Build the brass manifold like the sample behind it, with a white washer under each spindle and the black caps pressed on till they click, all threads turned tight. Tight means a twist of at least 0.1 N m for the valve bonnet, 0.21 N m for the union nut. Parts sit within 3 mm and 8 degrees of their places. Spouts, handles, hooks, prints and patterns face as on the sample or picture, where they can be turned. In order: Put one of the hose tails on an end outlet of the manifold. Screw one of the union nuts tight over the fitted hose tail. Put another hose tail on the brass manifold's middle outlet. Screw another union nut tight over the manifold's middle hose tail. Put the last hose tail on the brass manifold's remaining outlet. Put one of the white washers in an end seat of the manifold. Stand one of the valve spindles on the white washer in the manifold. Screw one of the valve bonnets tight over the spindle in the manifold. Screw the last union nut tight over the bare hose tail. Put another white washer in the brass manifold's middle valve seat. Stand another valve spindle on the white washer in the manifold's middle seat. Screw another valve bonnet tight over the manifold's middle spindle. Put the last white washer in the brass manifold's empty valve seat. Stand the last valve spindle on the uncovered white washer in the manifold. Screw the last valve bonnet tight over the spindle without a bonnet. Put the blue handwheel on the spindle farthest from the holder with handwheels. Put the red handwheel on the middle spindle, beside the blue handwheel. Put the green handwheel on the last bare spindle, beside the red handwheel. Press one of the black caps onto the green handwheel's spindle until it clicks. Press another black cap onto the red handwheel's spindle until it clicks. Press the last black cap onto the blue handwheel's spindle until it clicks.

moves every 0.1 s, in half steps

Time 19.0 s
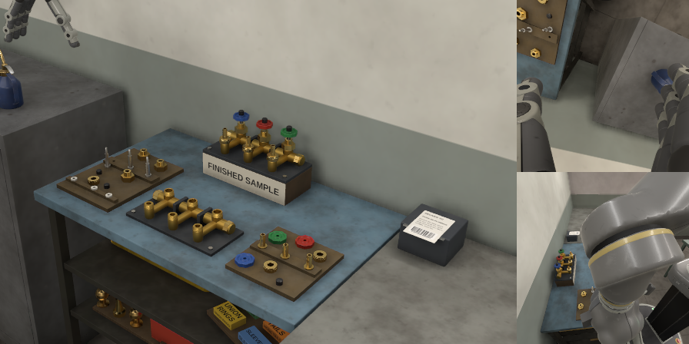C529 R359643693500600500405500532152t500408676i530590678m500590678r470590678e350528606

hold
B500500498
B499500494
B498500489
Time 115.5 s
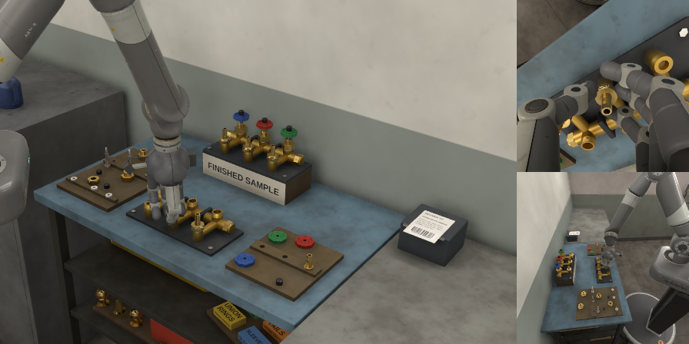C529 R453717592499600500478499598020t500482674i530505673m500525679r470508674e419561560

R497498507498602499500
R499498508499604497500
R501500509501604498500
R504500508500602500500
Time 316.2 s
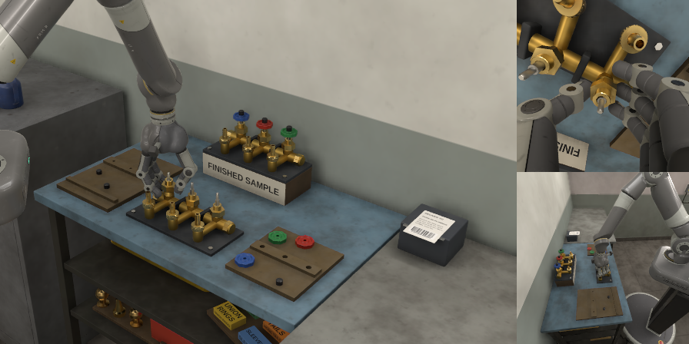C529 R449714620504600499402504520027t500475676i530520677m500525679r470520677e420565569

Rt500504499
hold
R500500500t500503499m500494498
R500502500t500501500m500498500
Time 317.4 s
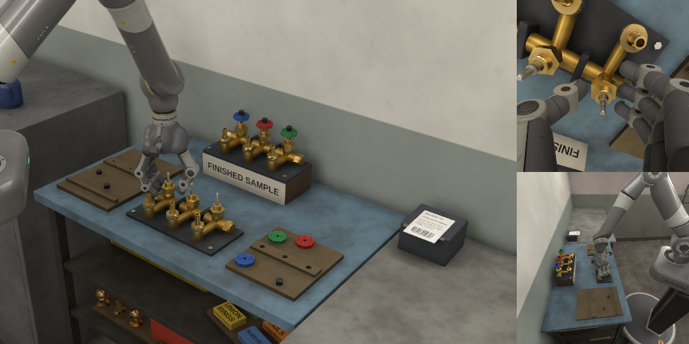C529 R449714620501600500402501520040t500468676i530529677m500531678r470529678e421565568

R498492499501500503500
hold
hold
hold
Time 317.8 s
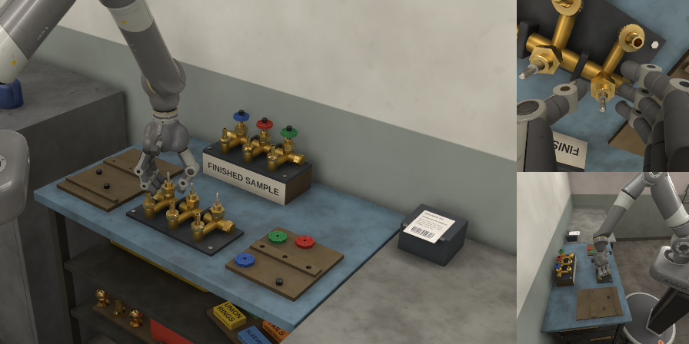C529 R449713620500600500402500520040t500467676i530530678m500531678r470530678e421565567

R500500500500502500500t500509500i500491500m500491500r500491500
R500500500500504500500t500502500i500498500m500499500r500499500
R500500500500504500500t500507498i500496499m500496499r500496499
R500500500500506500500t500506500i500494500m500494500r500494500
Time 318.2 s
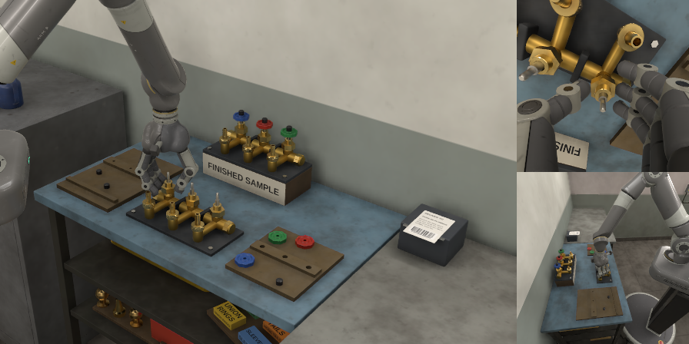C529 R449713620500600500403500522032t500472676i530526678m500527678r470527678e421565567

R501500498500510500500t500505500i500495500m500495500r500495500
R501500498500520500500t500499500i500495500m500501500r500495500
R499500497500552500500t500503499i500499499m500497499r500499499
R499500497500586500500t500509497i500497499m500493498r500497499
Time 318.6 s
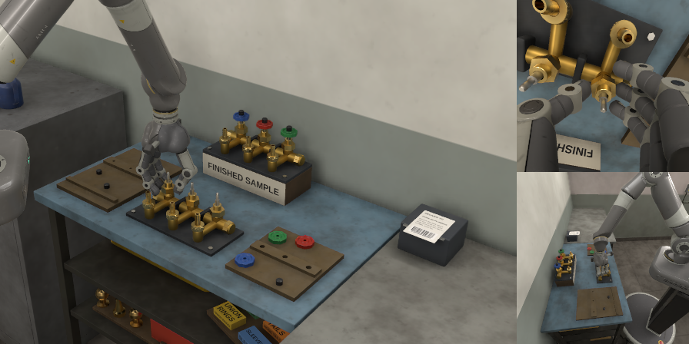C529 R449713620500600500410500543030t500473676i530521678m500526678r470521678e419564569

R499500497500602500500t500515495i500494498m500490497r500495498
R499500497500604500500t500515495i500494498m500490497r500494498
R499500497500604500500t500514495i500495498m500488497
R498500499500604500500r500497499
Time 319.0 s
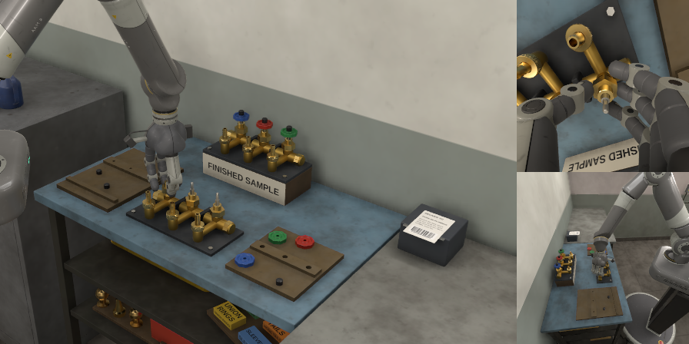C529 R449713619500600501468500595027t500477675i530515676m500527678r470516676e414563575

R497500501500604500500i500498500m500486497
R497500501500604500500m500485496
R497500501499604502500r500499500
R497500501499604502500
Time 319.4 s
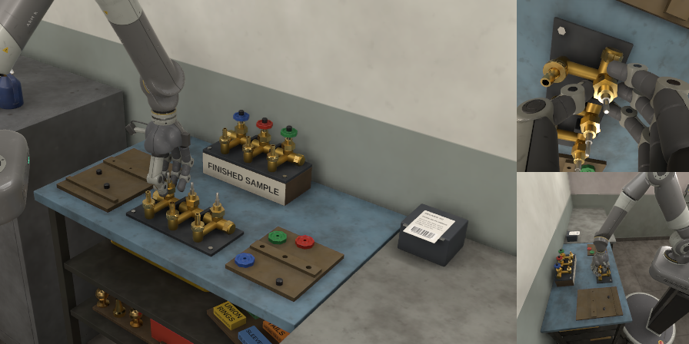C529 R448713619500600501538499593026t500477675i530513676m500527679r470514675e409562581

R497500501498604499500
R499500502498604499500
R499500502500604500500
R499500502500604500500e469504538
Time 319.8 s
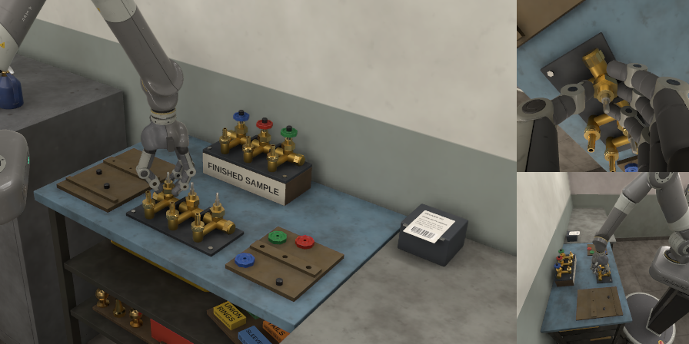C529 R448713620500600500596500526026t500477675i530513676m500527679r470514675e403562588

R499500502499604502500
R499500502499604502500
R501500503500604500500
R501500503500602500500
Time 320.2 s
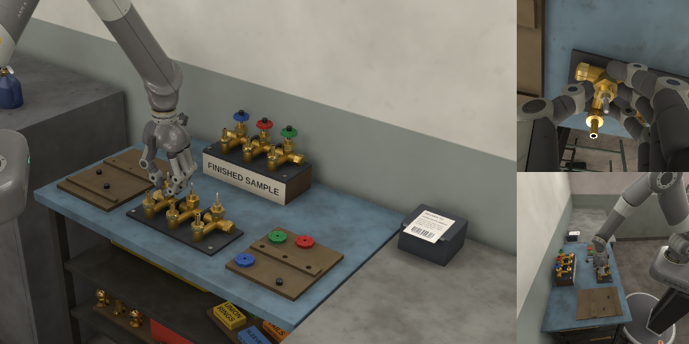C529 R448713620500600500590500457026t500477675i530513676m500527679r470514675e397563596

R502500501500602500500
R502500501500604500500
R502500501500604500500
R502500501500604500500
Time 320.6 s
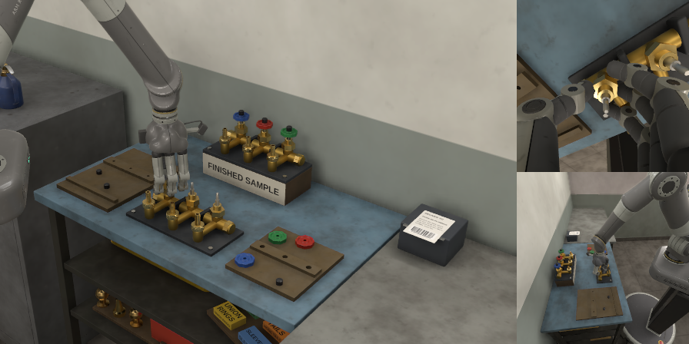C529 R449714621500600500521500402026t500477675i530513676m500527679r470514675e390567603

R503500499500604500500
R501500498500604500500
R501500498500604500500
R501500498500596500500
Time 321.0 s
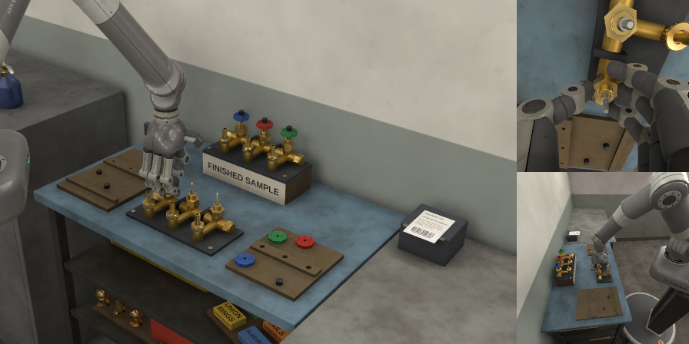C529 R449714620500600500443499418026t500477675i530513676m500527679r470514675e383572612

R500500500500558500500
R500500500501518498500
hold
hold
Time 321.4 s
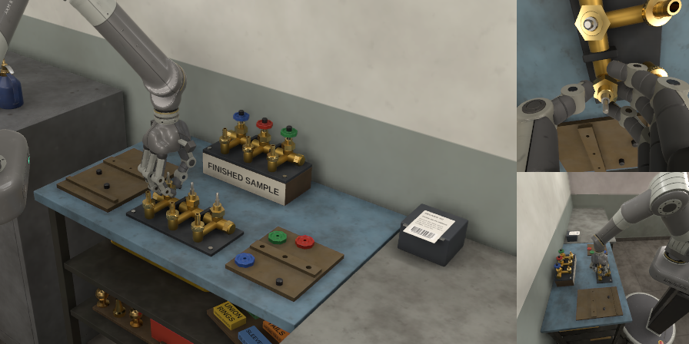C529 R449714620500600500424500435026t500477675i530513676m500527679r470514675e381574615

R500498500500496500500t500509497m500488497
Rt500503499m500496499
R498500499502494501500t500499500i500501500m500501500r500501500
R498498499502490501500t500498500i500502500m500502500r500502500
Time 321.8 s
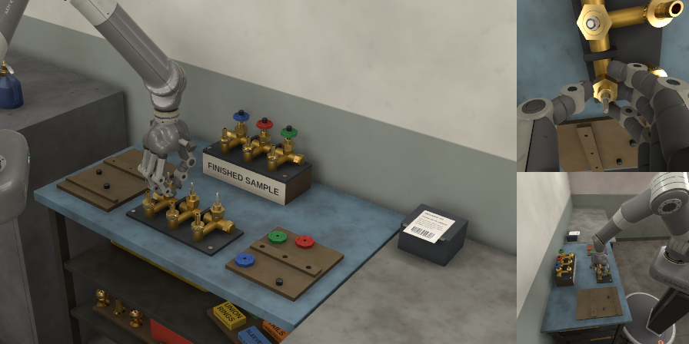C529 R449713620500600500426500433028t500476675i530513676m500528679r470514675e381573614

R498498499500484500500t500497500i500504500m500503500r500504500
R500496500500472500500t500496500i500505500m500504500r500505500
R498490499500442500500t500490500i500514502m500506500r500513502
R499484497501414498500t500493500i500514502m500502499r500513502
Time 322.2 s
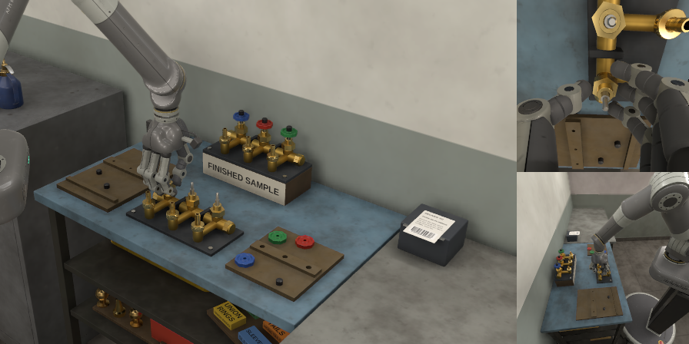C529 R449713620499600500439500421035t500473676i530518676m500531679r470518675e383570611

R499490497501402498500t500495500m500500499r500511502
R498496499500400500500i500506501m500498499
R500500500499400502500
R499500497500400500500
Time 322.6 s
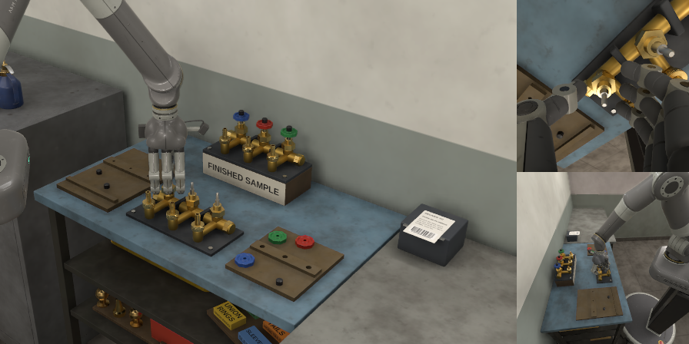C529 R449711620500600500520500402042t500467676i530531678m500532678r470530678e389565602

R499500497500400500500r500501500
R498498499500400500500
R500500500500400500500
R501500498500400500500
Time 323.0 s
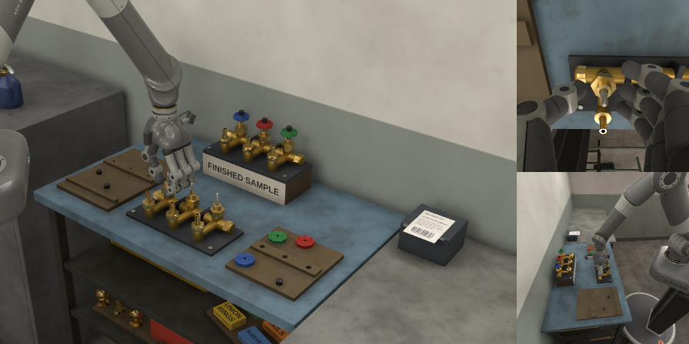C529 R449711620501600500584499445042t500467676i530531678m500532678r470531678e395562595

R499500497499400502500
R498500499499400502500
R500500500500400500500
R500500500500400500500
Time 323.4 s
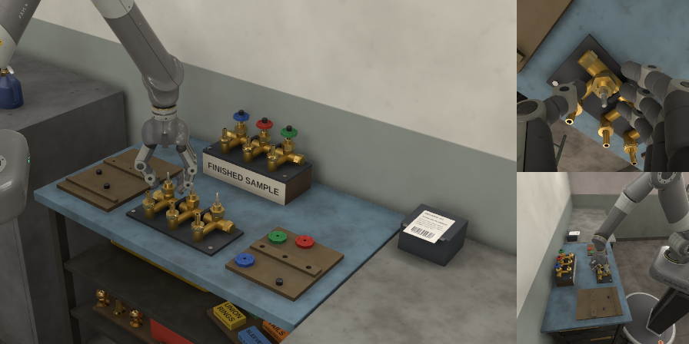C529 R449711620500600500598500520042t500467676i530531678m500532678r470531678e401561588

R501500498500400500500
R501498498500400500500
R500500500499402502500
R500500500499402502500
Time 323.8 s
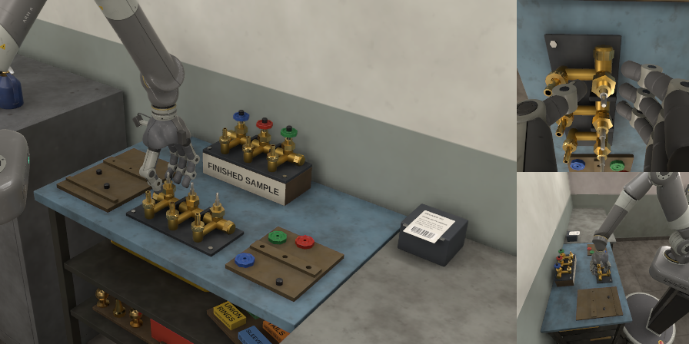C529 R449711620500600500555500583042t500467676i530531678m500532678r470531678e406561582

R500500500500400500500
R501500498500400500500
R500500500499400502500
R500500500499400502500e522504476
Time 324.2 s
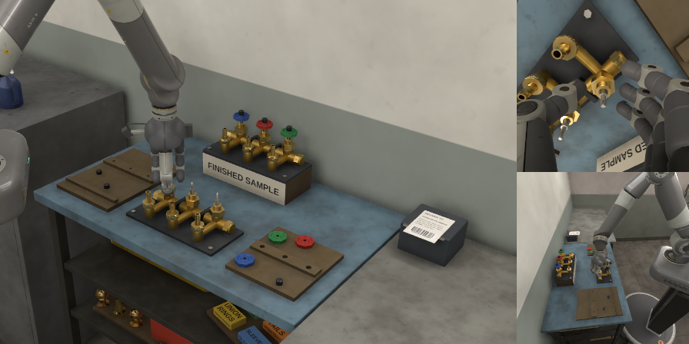C529 R449711620500600500490500599042t500467676i530531678m500532678r470531678e412561576

R502502501502400501500
R500504500502400501500
R501510498500400500500
R500516500500408500500
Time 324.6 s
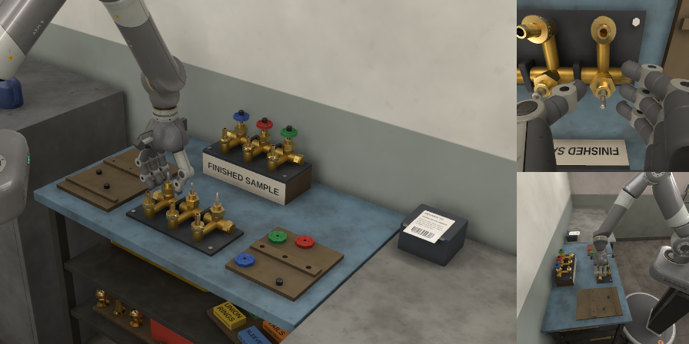C529 R449712620500600500417500555042t500467676i530531678m500532678r470531678e418563570

R500510500500444500500
hold
hold
hold
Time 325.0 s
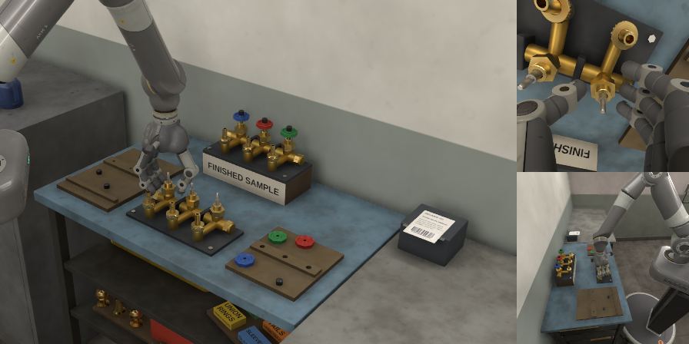C529 R449713620500600500406500533042t500467676i530531678m500532678r470531678e420565569

R500500500500502500500t500504500i500496500m500496500r500496500
R500500500500504500500t500511500i500488500m500488500r500489500
R500500500500506500500t500511500i500488500r500489500
R500500500500508500500t500501500i500499500m500499500r500499500
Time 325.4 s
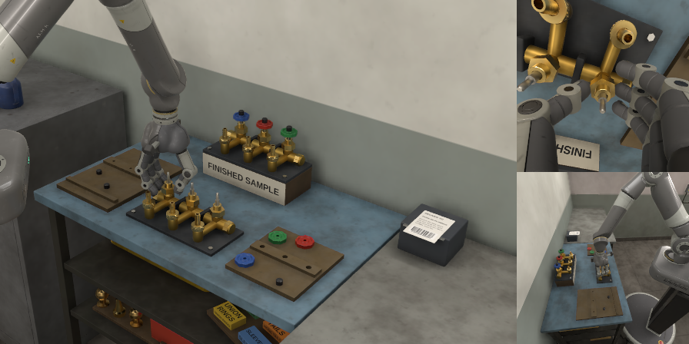C529 R449714620500600500407500536029t500473676i530522678m500525678r470523678e420565569

R500500500500510500500t500505498i500500499m500498499r500500499
R500500500500518500500t500511496i500498498m500494498r500498499
R501500498500550500500t500514495i500494498m500492497r500494498
R499500497500584500500
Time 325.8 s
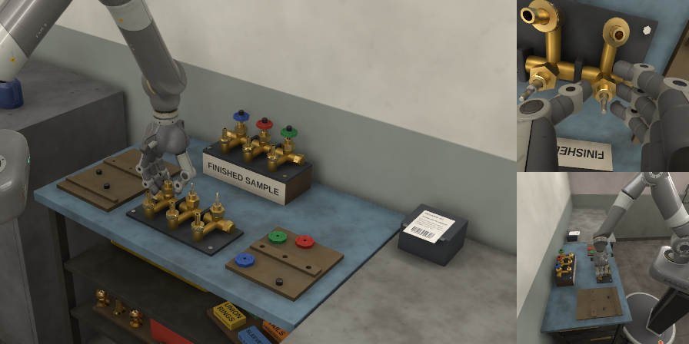C529 R449714619500600500416500555027t500475675i530520677m500526678r470521677e419564571

R496500499500600500500t500513496i500495499m500489497r500495499
R496500499500602500500
R496498499500602500500m500488497
R496498499500602500500i500498500m500487497r500498500e468494535
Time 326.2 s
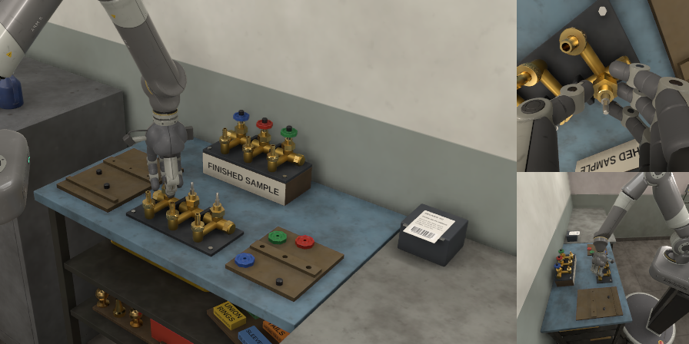C529 R449714619500600500479500598027t500477675i530516676m500527678r470516676e414563576

R496500500500602500500t500512496m500486497
R497500501498600499500i500498500m500485496
R497500501498600499500t500512496r500499500
R497500501500602500500
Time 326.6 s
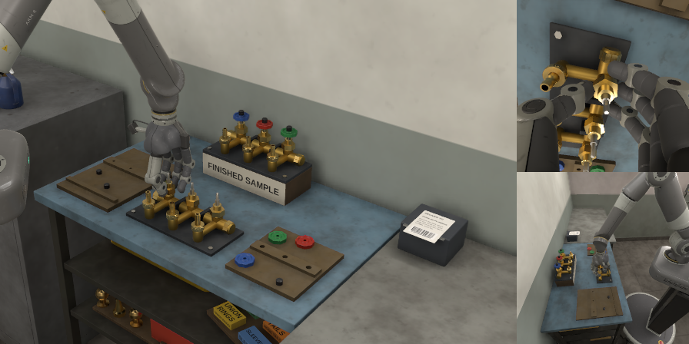C529 R448714619500600500555500584027t500477675i530514676m500527679r470515676e407562584

R499500502500602500500
R499500502500600500500
R499500504500600500500
R499500502499600502500
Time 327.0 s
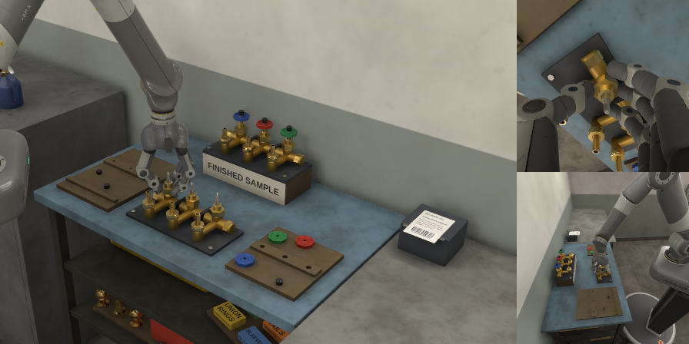C529 R448714620501600500598499520026t500478675i530513676m500527679r470515676e401562590

R499500502499600502500
R501500503500602500500t500512496i500499500m500483496r500499500
R501500503500602500500
R501500503500600500500
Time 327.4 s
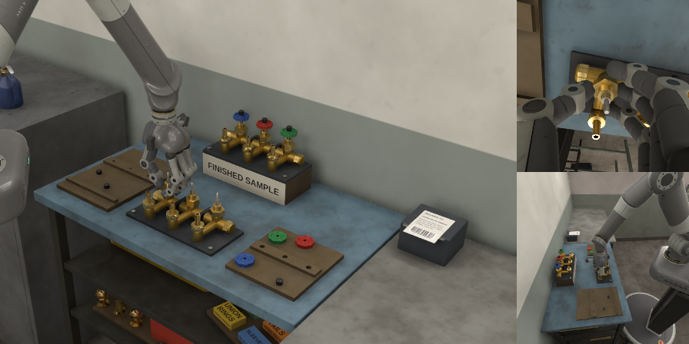C529 R448714620500600500588500452026t500478675i530513676m500527679r470514676e396564597

R502500501500600500500
R502500501500600500500
R502500501500600500500
R502500501500602500500
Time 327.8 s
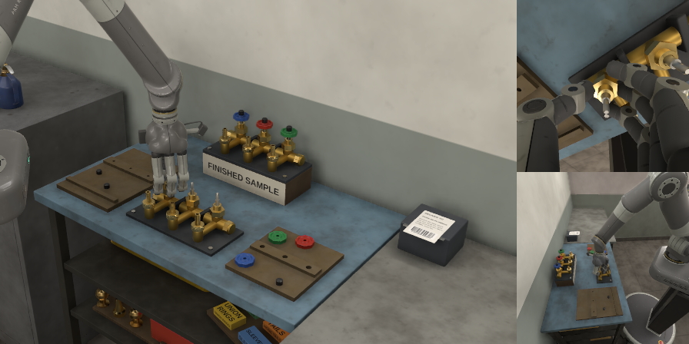C529 R449714621500600500529500404026t500478675i530513676m500527679r470514676e389567605

R503500499500602500500
R503500499500600500500
R501502498500600500500
R501500498500594500500
